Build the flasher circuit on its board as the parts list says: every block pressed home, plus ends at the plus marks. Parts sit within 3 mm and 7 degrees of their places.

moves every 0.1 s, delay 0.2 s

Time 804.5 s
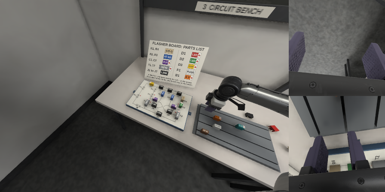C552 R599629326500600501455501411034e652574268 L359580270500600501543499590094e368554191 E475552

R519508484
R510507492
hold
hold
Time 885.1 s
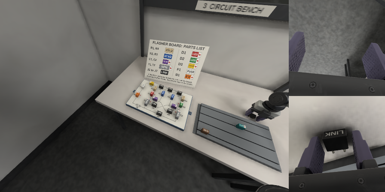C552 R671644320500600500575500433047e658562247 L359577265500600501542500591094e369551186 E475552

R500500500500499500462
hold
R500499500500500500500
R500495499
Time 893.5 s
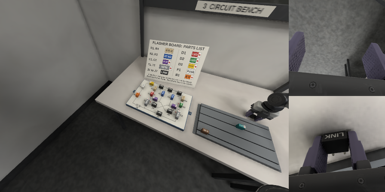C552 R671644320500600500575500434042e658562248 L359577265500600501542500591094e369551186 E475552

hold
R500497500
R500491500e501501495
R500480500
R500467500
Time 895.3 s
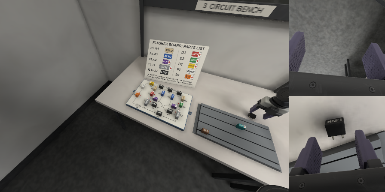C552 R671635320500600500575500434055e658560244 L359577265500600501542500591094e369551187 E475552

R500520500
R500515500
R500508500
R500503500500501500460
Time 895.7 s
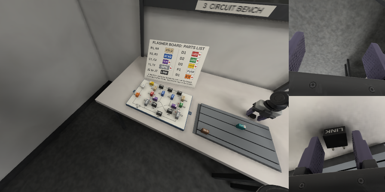C552 R671642320500600500575500434047e658562247 L359577265500600501542500591094e369551187 E475552

R500500500500500500460
R500500500500500500462
hold
R500499500
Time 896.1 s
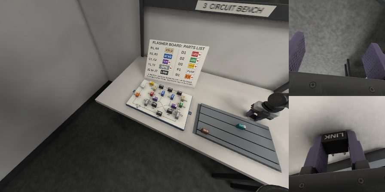C552 R671644320500600500575500434032e658562247 L359577265500600501542500591094e369551187 E475552

R500494500
R500488499
R500477499
R500469500
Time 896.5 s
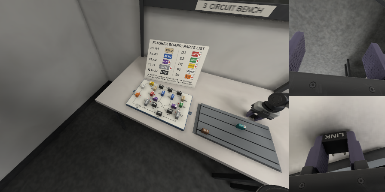C552 R671642320500600500575500434032e658562246 L359577265500600501542500591094e369551187 E475552

R500473500
R500486501
R501509501
R500527500
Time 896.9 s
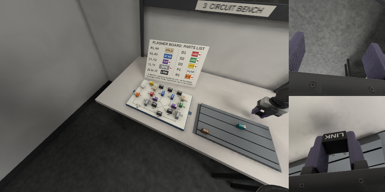C552 R671632320500600500575500434032e658559243 L359577265500600501542499591094e369551187 E475552

R499528499
R500518500
R501508500
hold
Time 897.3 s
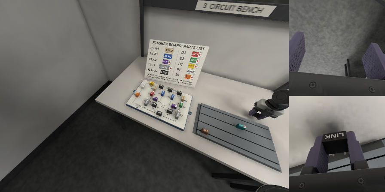C552 R671640319500600500575500434032e658561246 L359577265500600501542500591094e369551186 E475552

hold
hold
R500501500
R500503501
R500505501
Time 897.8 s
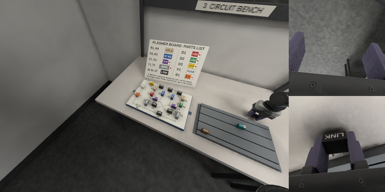C552 R671642320500600500575500434032e658561247 L359577265500600501542500591094e369551187 E475552

R500505501
R500504500
hold
hold
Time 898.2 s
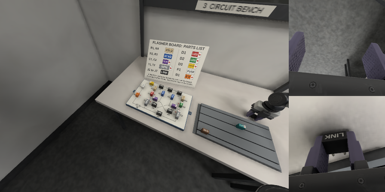C552 R671644320500600500575500434032e658562248 L359577265500600501542500591094e369551186 E475552

hold
R499500500500500500510
hold
R500500500
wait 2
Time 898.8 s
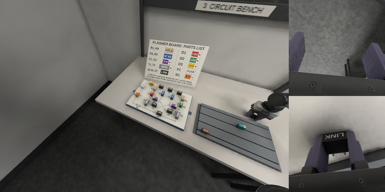C552 R671644320500600500575500434036e658562248 L359577265500600501542500591094e369551186 E475552

hold
R500497500
R500491500e501501496
R500481500e501498492
R500468500e501494489
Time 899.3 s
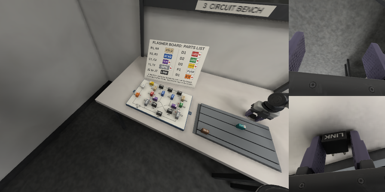C552 R671643320500600500575500434042e658562247 L359577265500600501542500591094e369551187 E475552

R501465500500500500513e501493489
R500477500
R500493500
R500507499
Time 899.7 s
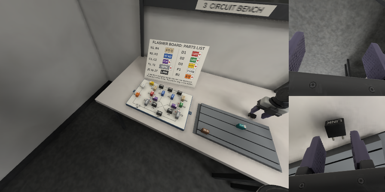C552 R672631320500600500575500434042e658559243 L359576265500600501542499591094e369551187 E475552

R500511500
hold
hold
hold
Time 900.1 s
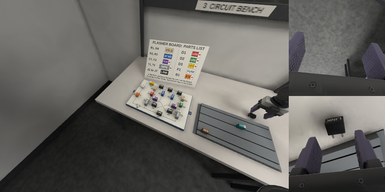C552 R671633320500600500575500434055e658560243 L359577265500600501542500591094e369551187 E475552

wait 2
R500506500500500500492
R500512500
R499518499
R499521500
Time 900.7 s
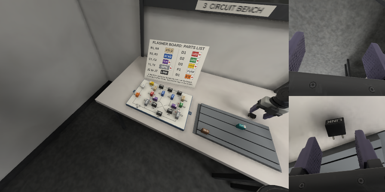C552 R672634320500600500575500434055e658561244 L359577265500600501542500591094e369551187 E475552

R500520500
R500515500
R500508500
R500503500500500500460
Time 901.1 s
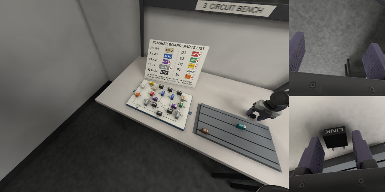C552 R671642320500600500575500434047e658562247 L359577265500600501542500591094e369551187 E475552

R500500500500500500460
R500499500500500500462
hold
R500499500
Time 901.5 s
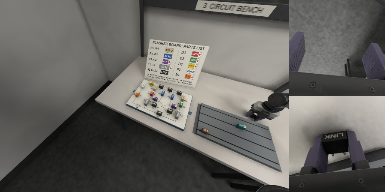C552 R671644320500600500575500434032e658562247 L359577265500600501542500591094e369551187 E475552

R500495500
R500488499
R500477499
R500469500
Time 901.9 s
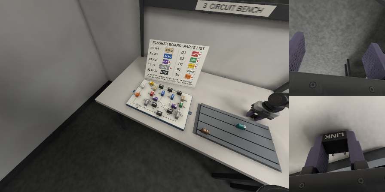C552 R671642320500600500575500434032e658562246 L359577265500600501542500591094e369551187 E475552

R500473501
R500486501
R501509500
R501527500
